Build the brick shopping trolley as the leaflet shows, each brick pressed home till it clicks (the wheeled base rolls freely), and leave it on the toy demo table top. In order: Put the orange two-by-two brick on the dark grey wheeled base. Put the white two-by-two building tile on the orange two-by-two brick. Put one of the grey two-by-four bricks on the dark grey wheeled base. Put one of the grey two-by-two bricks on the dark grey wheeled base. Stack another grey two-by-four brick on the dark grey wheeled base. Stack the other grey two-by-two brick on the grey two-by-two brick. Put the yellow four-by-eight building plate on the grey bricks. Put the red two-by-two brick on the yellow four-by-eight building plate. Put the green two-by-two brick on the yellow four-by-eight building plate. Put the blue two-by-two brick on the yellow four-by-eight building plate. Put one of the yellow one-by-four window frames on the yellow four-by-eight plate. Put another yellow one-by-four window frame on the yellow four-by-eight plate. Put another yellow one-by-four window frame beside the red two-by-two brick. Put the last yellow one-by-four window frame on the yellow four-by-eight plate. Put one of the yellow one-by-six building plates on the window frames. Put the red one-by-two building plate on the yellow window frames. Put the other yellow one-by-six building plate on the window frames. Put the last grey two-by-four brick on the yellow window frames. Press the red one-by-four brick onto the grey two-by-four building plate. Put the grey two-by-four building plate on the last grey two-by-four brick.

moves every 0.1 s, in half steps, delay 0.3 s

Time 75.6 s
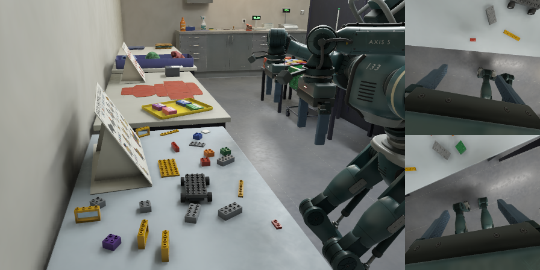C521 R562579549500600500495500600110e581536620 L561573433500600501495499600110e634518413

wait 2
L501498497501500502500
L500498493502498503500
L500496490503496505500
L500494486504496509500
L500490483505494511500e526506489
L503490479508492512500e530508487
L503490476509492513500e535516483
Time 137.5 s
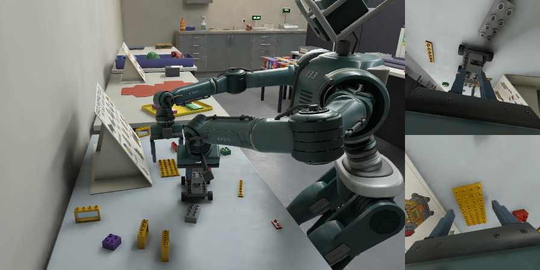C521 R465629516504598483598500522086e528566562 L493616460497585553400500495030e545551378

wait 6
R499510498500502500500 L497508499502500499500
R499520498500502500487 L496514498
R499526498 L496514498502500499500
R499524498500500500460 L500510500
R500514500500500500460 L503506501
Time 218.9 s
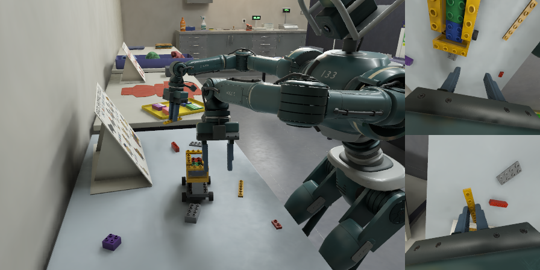C521 R465612580488598488573501431015e542553613 L510606447503596471599500511050e546544398

R530480399500476500500 L581550462508490502500
R530484399499478498500e470484470 L577548464508490502500
R529488398499478498500 L572544467506492501500
R529490398500476500500 L561538473506494501500
R531492396500476500500 L542532481e536512475
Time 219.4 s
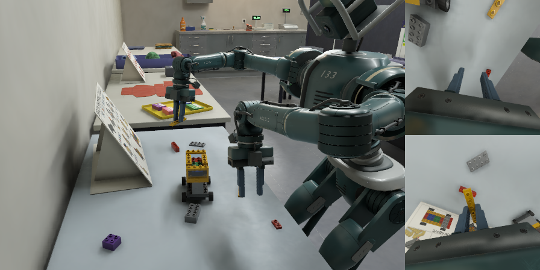C521 R473604553491599486586501449015e536551608 L532619436504598479598500520038e560551380

R530492399500476500500 L524522489e518504490
R529492400499476498500 L508510494
R529492398499476498500 L503504498
R531492396498478501500
R531492396498478501500
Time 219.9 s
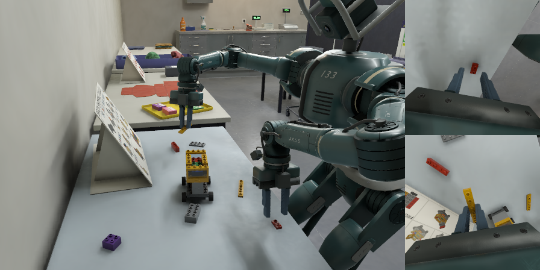C521 R481601525495599484595500469015e526548596 L546628430504599484597500524038e572556372

R529490398500476500500e470486421
R529490400500476500500
R530492399500480500500
R530496399499484498500
R527502409498490501500
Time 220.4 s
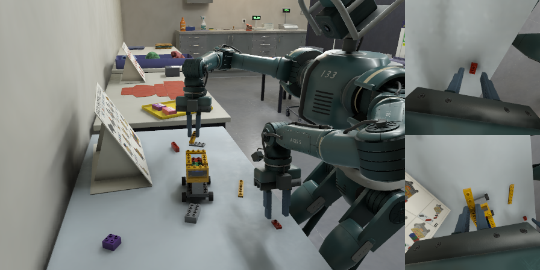C521 R489599497499599483600500491015e516545576 L546629430504599483597500524038e572556372

R522510422498494501500
R514518449
R506522474
R502514492
hold
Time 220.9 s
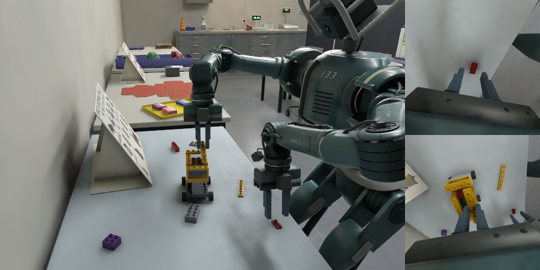C521 R497599471501599483600500504015e512545554 L546629430504599483597500524038e572556372

hold
hold
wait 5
R501506497500498500500 L502512499
R501512494 L503524498500500500487
R499514496 L503528498
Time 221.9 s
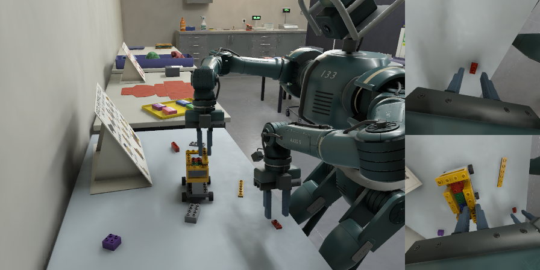C521 R498602468501599483600500504015e512546551 L546629430504599483597500524038e572556372

R500510500 L500526500500500500465
R501506502 L500516500
R503506501 L500506500
R502512499
R502520499500500500500
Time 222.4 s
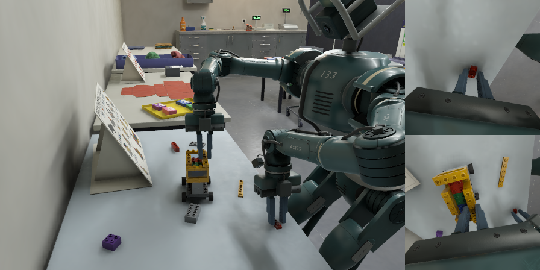C521 R498604467501599483600500505015e512548551 L547634429504599483597500524017e572559372

R502526499499500498500
R503532501499500498500
R501530502503500498500
R500530500506500498500
R499530503
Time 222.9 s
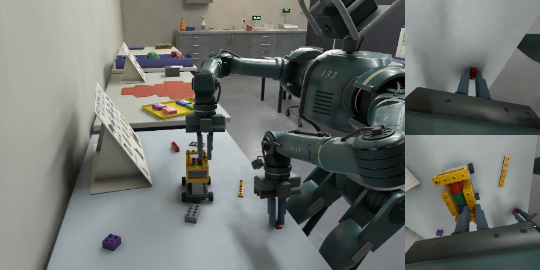C521 R498605467500598481600501505015e512548551 L547634429504598483597500524014e572559372

R501530504503500498500
hold
hold
hold
R499522503502500499500
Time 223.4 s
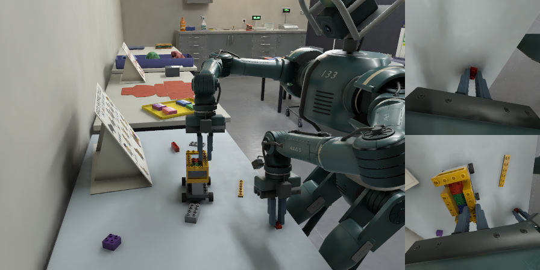C521 R498605467500598482600501505015e512548551 L547634429504598483597501524014e572559372

R501514502
R500506500
R500502500500500500510
R500500500
hold
